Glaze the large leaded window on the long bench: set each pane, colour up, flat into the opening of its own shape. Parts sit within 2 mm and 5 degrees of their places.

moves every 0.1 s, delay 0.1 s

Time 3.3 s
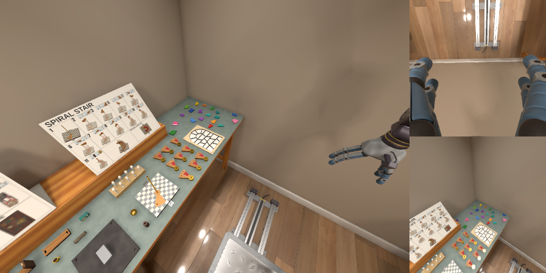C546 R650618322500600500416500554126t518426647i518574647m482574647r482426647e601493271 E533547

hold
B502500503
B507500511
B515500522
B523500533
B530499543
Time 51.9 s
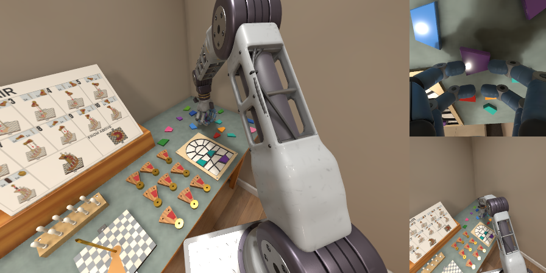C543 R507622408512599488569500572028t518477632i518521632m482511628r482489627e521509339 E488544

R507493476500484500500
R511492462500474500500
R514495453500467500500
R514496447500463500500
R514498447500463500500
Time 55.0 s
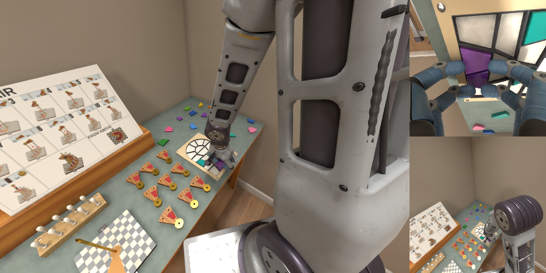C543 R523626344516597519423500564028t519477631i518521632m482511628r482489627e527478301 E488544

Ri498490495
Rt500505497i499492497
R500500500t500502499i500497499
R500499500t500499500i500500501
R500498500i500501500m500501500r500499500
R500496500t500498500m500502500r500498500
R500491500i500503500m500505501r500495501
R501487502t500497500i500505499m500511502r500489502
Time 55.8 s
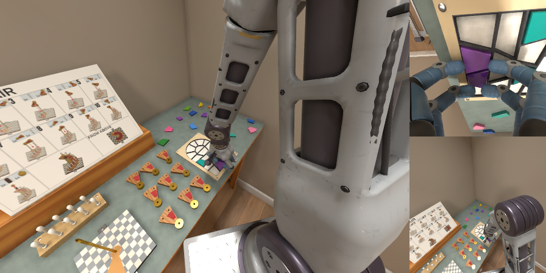C543 R523625344516597519423500564030t519476631i518522632m482512628r482488627e527477300 E488544

R509482510500501500500t500494501i500508499m500514502r500486502
R518479521500503500500t500492501i500510500m500515502r500485502
R529480534499505501500t500490504i500511505m500514505r500486505
R537485543499506501500t500490509i500510510m500513510r500486510
R541492547499506501500t500494507i500507508
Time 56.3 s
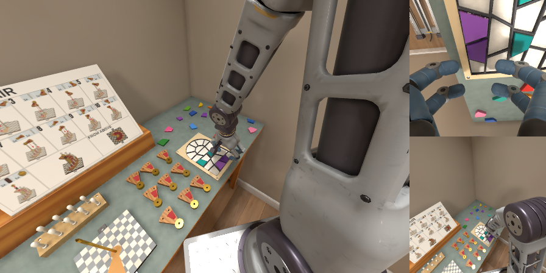C543 R530616352516597518425500567049t519467633i518532633m482529631r482471631e534474295 E488544

R541496548499506501500t500499502i500502503m500505505
R542499549499506501500t499500500
R542500548499506501500
R542503548499506500500t500501500
R542506547500506500500t500501499
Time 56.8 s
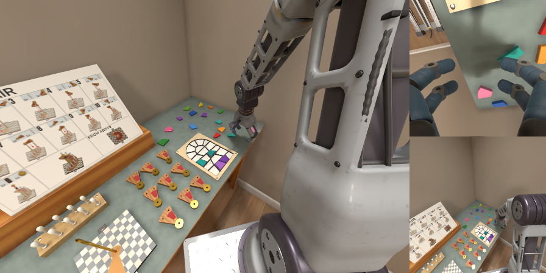C543 R552614377514598513434500575061t518462639i518538639m482538639r482461639e544480309 E488544

R539510545500506501500t501500500
R535513541500506501500t500499500
R528518533500504500500
R520520522500503500500
R510514512
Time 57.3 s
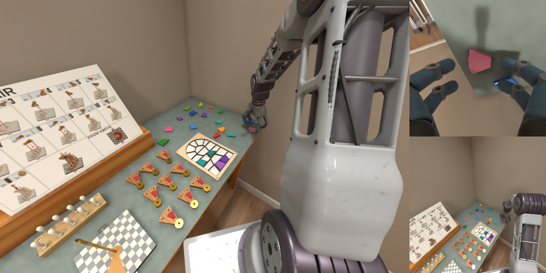C543 R571620400514599510442500581060t519462639i518538639m482538639r482461639e554492326 E488544

R503505504
hold
hold
R499505499t500503495i500497495m500497495r500504495
R499511498500499500500t500507491i500493491m500493491r500507491
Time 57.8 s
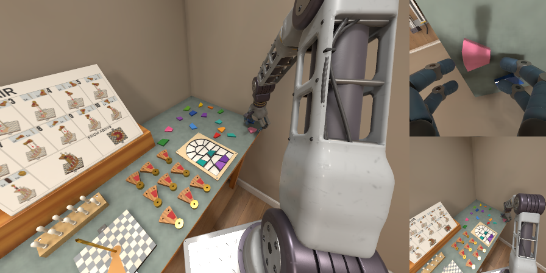C543 R574623403514599510443500582060t518462639i518538639m482538639r482461639e556495330 E488544

R499512498t500510492i500491492m500490492r500510492
R500509499t500509496i500490495m500490495r500510495
Ri500489499m500489499r500510499
Rt500503500i500489500m500489500r500510500
R500500499t500502500i500488500m500489500r500511500
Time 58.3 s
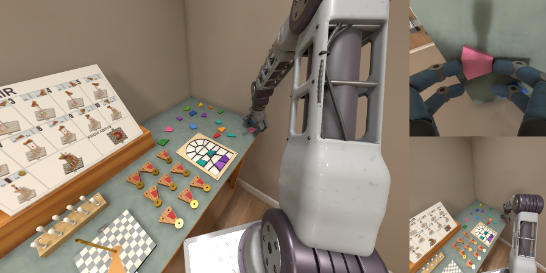C543 R574628402514599510442500582037t518473631i518526630m482526631r482474631e556497332 E488544

Rt500491505i500501500m500488500r500511500
Rt500495502i500498498m500499499r500501499
Rt500500501i500496497m500499498r500501498
Rt500505496i500491497m500498497r500503497
Rt500506495i500491497m500496497
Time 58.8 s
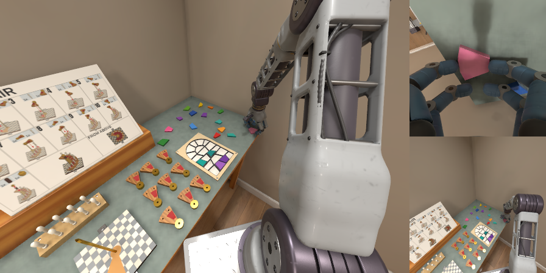C543 R574628402514599510442500582036t518468633i518521630m482515629r482484630e556497332 E488544

Rm500496498r500504498
Rt500504498
R500497500m500499500
R500494500
R500488500
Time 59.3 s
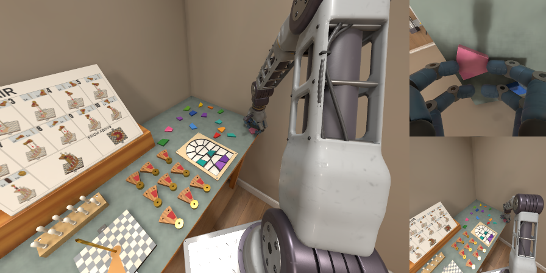C543 R574627402514599510442500582034t518469631i518519630m482511627r482488627e556497332 E488544

R500485501
R500488501
R500496500
hold
hold
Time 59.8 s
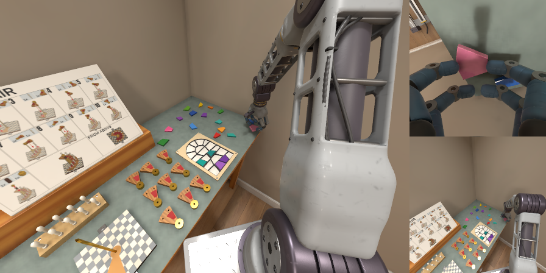C543 R574622402514599510442500581034t519469631i518519630m482511627r482488627e555494329 E488544

R489497494500510500500
R476494486500521500500
R461493479500531500500
R452495473500539500500
R445497470499544500500i500492496
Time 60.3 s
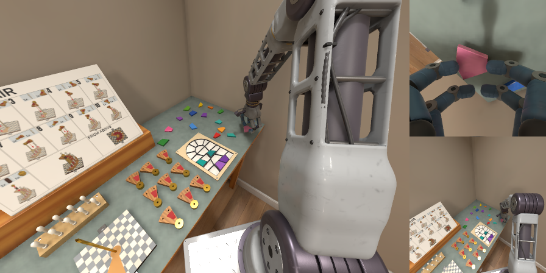C543 R559620393517598504481499598034t519469631i518519630m482511627r482488627e547491325 E488544

R443498469499547500500
R441499469500547500500
R440499469500547500500
R439500469500547501500
R438501470500547501500
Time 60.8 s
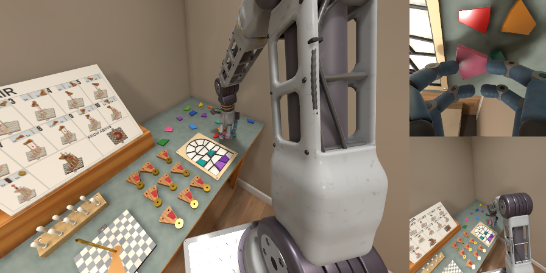C543 R531619378515598492554499584034t519468631i518518630m482511627r482488627e535488321 E488544

R437501471500547501500
R437503472499547501500
R440503474500544501500
R445504478500541501500
R455505483500533501500
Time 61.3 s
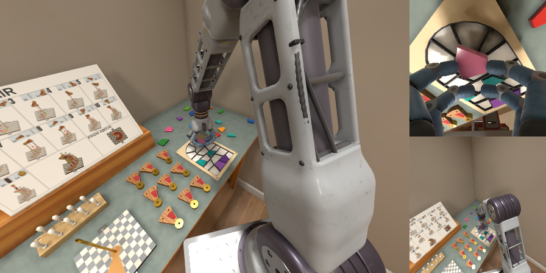C543 R498620363504599484599498517034t519468631i518518630m482511627r482488627e521488317 E488544

R467507488500524501500
R482505494500514501500
R494502498
hold
hold
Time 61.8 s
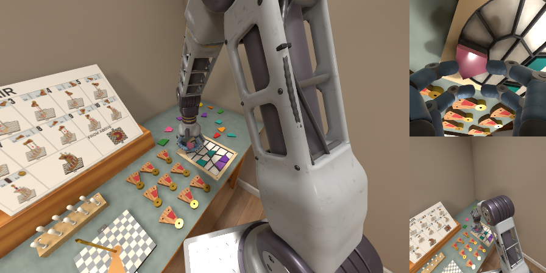C543 R486623359499599484599499486034t519468631i518518630m482511627r482488627e515489315 E488544

R500502501
R500503500
R500505500
R500506500
R500507500
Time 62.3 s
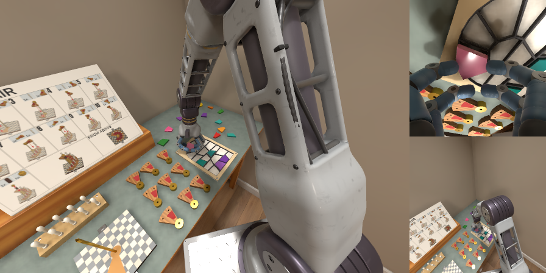C543 R486624359498599484599499486034t519468631i518518630m482511627r482488627e515489316 E488544

R501506500
R500504500
R500503500
R500502500
hold
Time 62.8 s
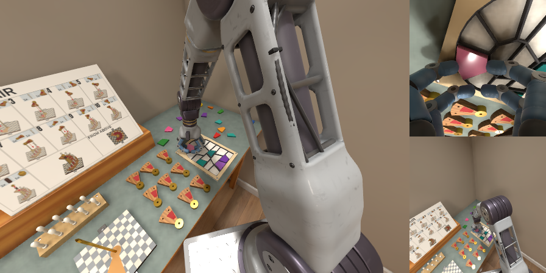C543 R486627359498599484599500486034t518469631i518519630m482511627r482488627e514490317 E488544

hold
R500500500t500502500i500496498
R500499500t500500501i500499500
R500498500i500501500m500501500r500499500
R500496500t500499502
R500492500i500502500m500502500r500498500
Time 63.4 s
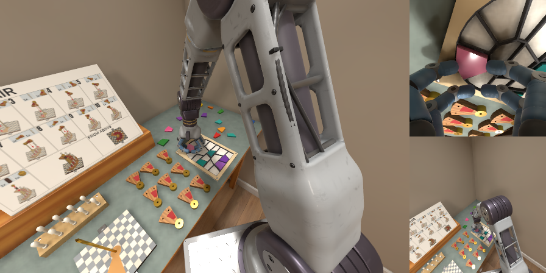C543 R486626359498599484599500486034t519468632i518518630m482511627r482488627e515490317 E488544

R499487502500499500500t500496505i500507500m500508501r500492501
R496481513500495500500t500496506i500512500m500514502r500486502
R491477526500490500500t500497504m500517502r500484502
R486481543500484500500t500499500m500513502r500488502
R482487556500479500500t500501498i500503501
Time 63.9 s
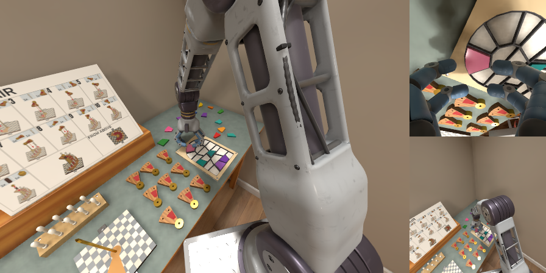C543 R485618364499599484600500494049t519464638i518529630m482523629r482476629e515489316 E488544

R481495562499477500500t500501498r500496501
R481500562499477500500t500501498
R480505562500477500500t500501497
R480506562501478501500t500502497
R481511559500479501500t500502496m500501500
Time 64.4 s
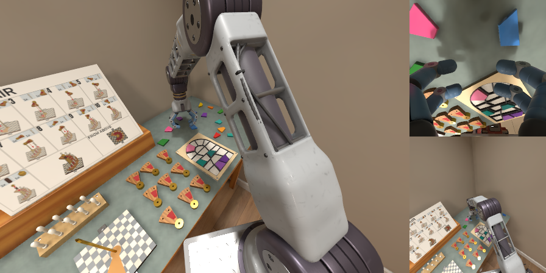C543 R474616399507598484593500538050t519465634i518532631m482531630r482469630e506512336 E488544

R484516554500480500500t500503497
R486521543501484500500
R490522531501489500500
R494516517
R498507506501498501500
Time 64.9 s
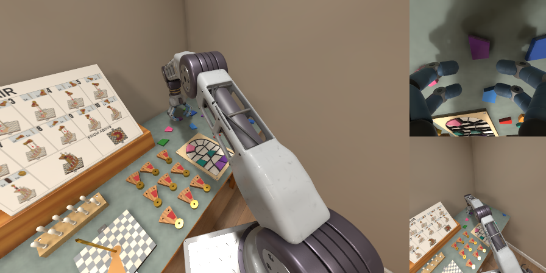C543 R467624421511598486579500562047t519468631i518532631m482531630r482469630e501537348 E488544

hold
hold
R500503499i500499500m500499500r500502500
R501505499t500504500i500495500m500495500r500505500
R501506500t500507500i500492500m500492500r500508500
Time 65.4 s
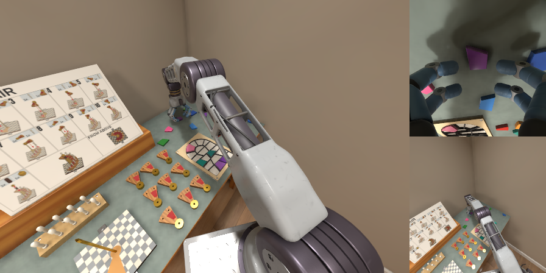C543 R467626422511599487578500563047t519469631i518532631m482531630r482469630e501539349 E488544

R501505500t500510500i500489500m500489500r500511500
R500503500t500511500i500489500m500488500r500512500
Rt500509500i500488500m500488500r500512500
Rt500507500i500489500m500490500r500510500
Rt500494499i500499499m500495500r500505500
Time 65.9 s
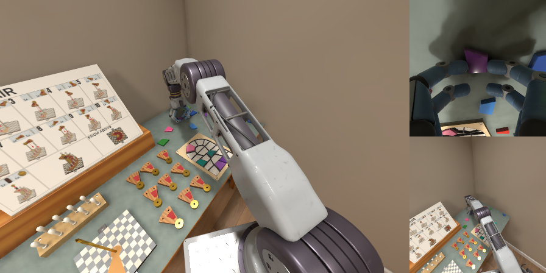C543 R467628422511599487578500563022t519481631i518519631m482518630r482483631e501540349 E488544

Rt500497499i500497498m500500499r500501500
Rt500500497i500495496m500498498r500502498
Rt500506498i500491497m500494498r500506497
Rm500494498
R500497500i500491497m500495498r500505498
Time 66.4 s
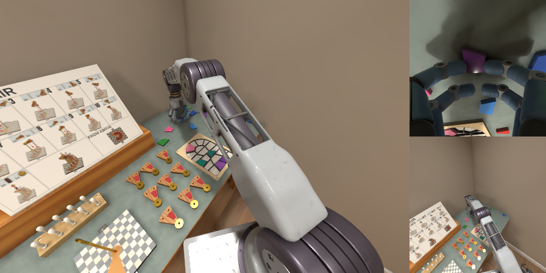C543 R467628422511599487578500563021t519479630i518516630m482511629r482489629e501540349 E488544

R500494500t500506498m500497499r500503499
R500488500i500491495
R500485500
R500489500
hold
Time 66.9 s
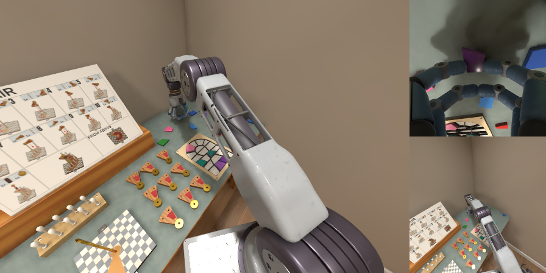C543 R467623422511599487578500563021t519479632i518515631m482507628r482493628e501538348 E488544

R500499500
hold
R502499499500499500500
R510497491500493500500
R521494481500485500500
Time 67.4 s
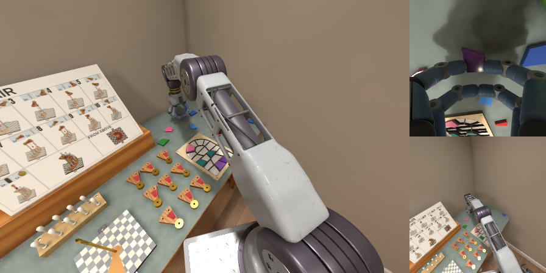C543 R467622422511599487577500564021t519478632i518515631m482507628r482493628e501537348 E488544

R533493470500477500500
R541495463500472499500
R546496458500468499500
R548497456499466499500
R548498455499465500500
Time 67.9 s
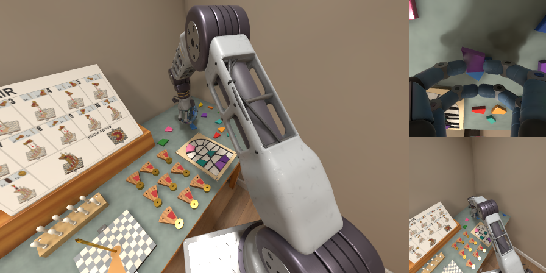C543 R485620406516598493544499590021t519478632i518515631m482507628r482493628e509511337 E488544

R547499455499465500500
R547500456500466499500
R547500456500466499500
R546501455499465499500
R545501455499466499500
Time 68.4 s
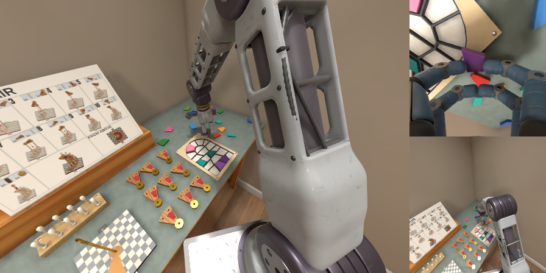C543 R510619383517598504481499598021t519478632i518515631m482507628r482493628e522489320 E488544

R542503458500467499500
R538504461500470500500
R531505468499476500500t500507496i500492497
R523505476500482499500
R512505486500489499500
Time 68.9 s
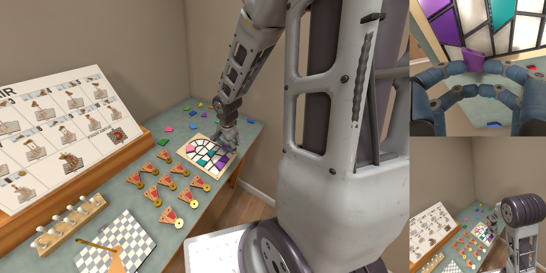C543 R532621361513598513429500570021t519479632i518515631m482507628r482493628e535478305 E488544

hold
hold
Ri500490495
hold
R501501500501500499500
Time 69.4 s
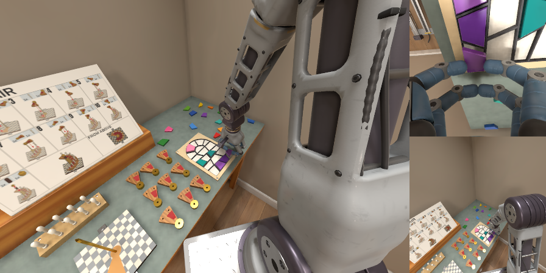C543 R534622359512598514424500565020t519479631i518516632m482507628r482493628e536478305 E488544

R502503500502499498500
R501505500502499498500
R500506500
R500506500
R500506500
